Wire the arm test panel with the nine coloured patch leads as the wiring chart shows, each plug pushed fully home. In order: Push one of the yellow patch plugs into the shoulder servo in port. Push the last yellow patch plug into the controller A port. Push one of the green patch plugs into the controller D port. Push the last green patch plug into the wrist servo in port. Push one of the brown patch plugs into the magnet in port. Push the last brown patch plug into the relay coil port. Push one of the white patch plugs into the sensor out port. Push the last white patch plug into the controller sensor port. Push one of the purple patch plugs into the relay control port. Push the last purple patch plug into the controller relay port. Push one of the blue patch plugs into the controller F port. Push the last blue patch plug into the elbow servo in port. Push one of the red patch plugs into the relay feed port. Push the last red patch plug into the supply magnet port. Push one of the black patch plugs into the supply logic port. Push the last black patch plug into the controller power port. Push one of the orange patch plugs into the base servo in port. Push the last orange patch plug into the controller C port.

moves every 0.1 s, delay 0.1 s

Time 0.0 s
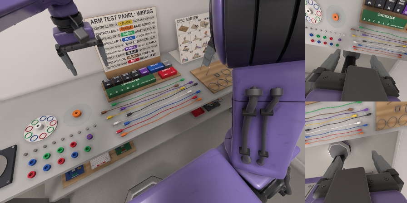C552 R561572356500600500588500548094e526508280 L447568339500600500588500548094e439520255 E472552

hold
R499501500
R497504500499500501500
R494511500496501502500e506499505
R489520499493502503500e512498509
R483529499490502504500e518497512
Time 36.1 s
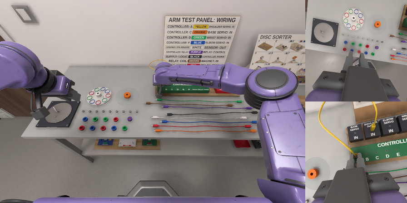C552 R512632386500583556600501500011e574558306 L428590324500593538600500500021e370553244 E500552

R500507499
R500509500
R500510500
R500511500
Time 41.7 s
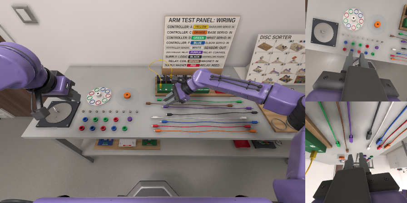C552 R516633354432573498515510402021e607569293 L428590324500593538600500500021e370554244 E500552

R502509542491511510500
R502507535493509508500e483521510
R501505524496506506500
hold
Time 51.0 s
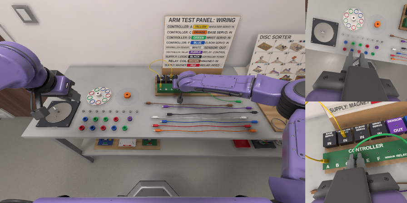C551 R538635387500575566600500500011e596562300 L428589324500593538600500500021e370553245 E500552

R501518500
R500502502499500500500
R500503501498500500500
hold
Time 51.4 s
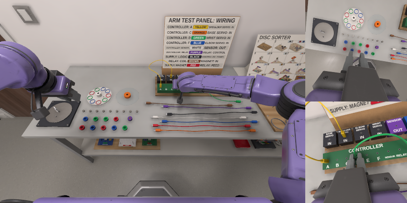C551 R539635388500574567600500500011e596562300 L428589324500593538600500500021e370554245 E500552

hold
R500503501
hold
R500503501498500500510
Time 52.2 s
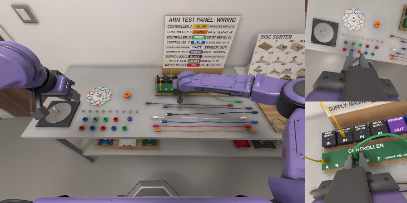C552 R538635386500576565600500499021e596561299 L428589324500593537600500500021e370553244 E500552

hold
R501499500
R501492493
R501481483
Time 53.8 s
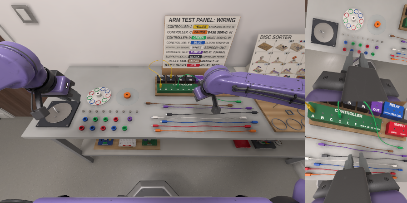C552 R559618347509591540592477531021e619551275 L428590324500593538600500500021e370554244 E500552

R540504470482485484500e509504486
R540504476481484484500e507504490
R541504483481484483500e504503495
R540504489481484483500
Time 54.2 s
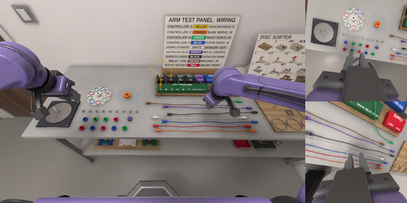C552 R571619337519595526582470550021e623552270 L428590324500593538600500500021e370553244 E500552

R540504495482484483500
R540504501482484484500
R540504507482484484500
R540503513482485484500
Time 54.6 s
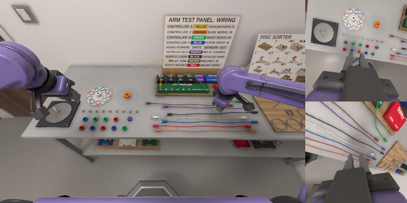C552 R582620335532594512566469568021e623552270 L428590324500593538600500500021e370553244 E500552

R540503519482485484500e487499520
R540503524483485484500
R539503528483484484500
R539504531483484484500
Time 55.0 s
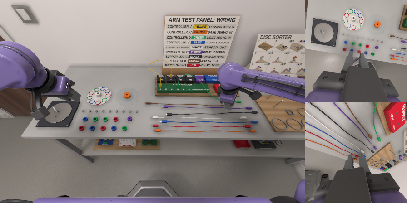C552 R594621340546589501550473583021e619551275 L428590324500593538600500500021e370553244 E500552

R539505534483484484500
R539507537483484484500
R539510540484484484500e477517530
R539513541484484484500e476523531
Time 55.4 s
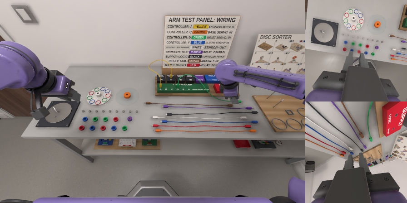C552 R606623349560580495532483593021e613552283 L428590324500593538600500500021e370553244 E500552

R536519540486485486500
R532525536487487487500
R524530528491490490500
R516531519494493493500
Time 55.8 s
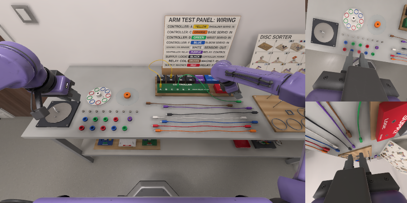C552 R617628361572569492515495599021e606559292 L428590324500593538600500500021e370553244 E500552

R508524511
R504515505
hold
hold
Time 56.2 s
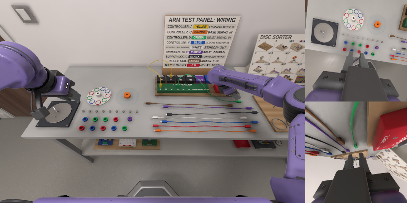C552 R621636366576564493509500600021e601565297 L428590324500593538600500500021e370553244 E500552

hold
hold
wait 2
R508504499
R515509499500499500500
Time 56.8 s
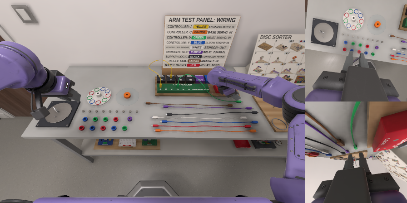C552 R621636366576564493509500600021e601566297 L428590324500593538600500500021e370553244 E500552

R520515499
R519519499e506513497
R514520499
R509519499
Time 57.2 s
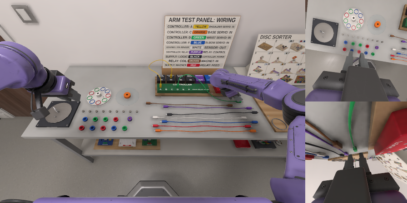C552 R626640366576564494508500600021e602567296 L428590324500593538600500500021e370553244 E500552

R505516499
R502512500
hold
R500504500
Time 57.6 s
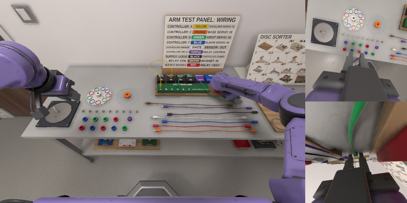C552 R628645366576564494508500600021e602571296 L428589324500593538600500500021e370553244 E500552

hold
R500501500500500500479
hold
hold
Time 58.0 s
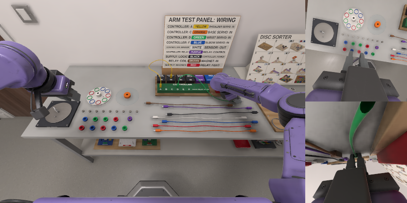C552 R628645366577564494508500600011e602571297 L428589324500593538600500500021e370553244 E500552

hold
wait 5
R498487501501500501500
R496472503502502502500
R491452506505504505500e507476494
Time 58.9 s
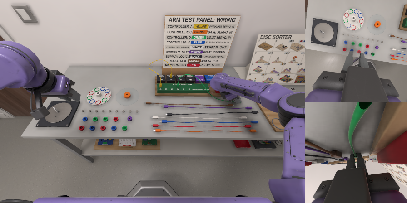C552 R628644366576564494508500600011e602571296 L428589324500593538600500500021e370553244 E500552

R486440509508508507500e505473493
R479433512511511510500e502471493
R475432515513513512500e496471497
R472434517515514514500e493472499
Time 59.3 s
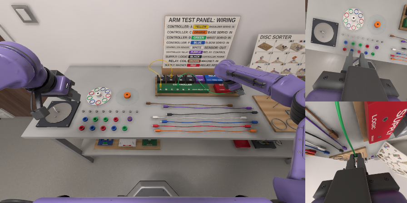C552 R624628369571570494516492598011e604564295 L428590324500593538600500500021e370553244 E500552

R470437519516515515500e489474501
R469442519516515515500e487477502
R469446519516515515500e485479503
R468450519516515515500e484481503
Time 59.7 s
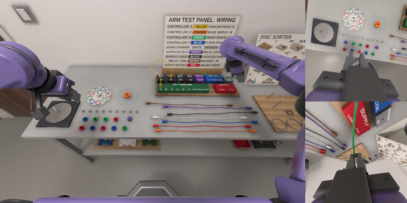C552 R615609374559581496533480592011e601556294 L428590324500593538600500500021e370553244 E500552

R468453519517515516500e485483503
R467456520517515516500
R467460520517515516500
R466463520517515515500
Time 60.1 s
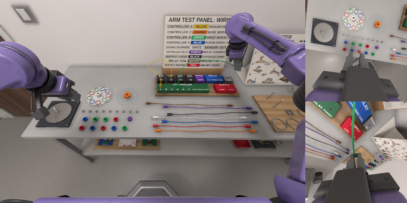C552 R605595380545589503550472582011e597550295 L428590324500593537600500500021e370553244 E500552

R465466520517515515500
R464470521517516515500
R463473521517515516500
R463479521517515516500
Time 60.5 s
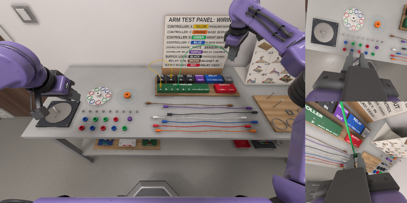C552 R595585386531594513567468567011e591546297 L428589324500593538600500500021e370553244 E500552

R463483521517515516500
R463489521517515515500
R463493522517515515500e499499500
R463501521517515515500e505501499
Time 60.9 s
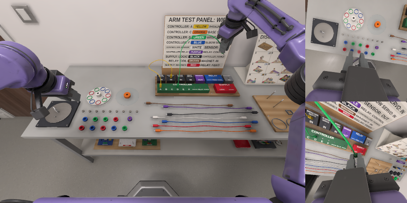C552 R584580392519595525582470550011e588544297 L428589324500593538600500500021e370553244 E500552

R464507521517515516500e508503498
R466516519517515516500e513504496
R468525518517515516500e516506495
R471537516517515516500e519509495
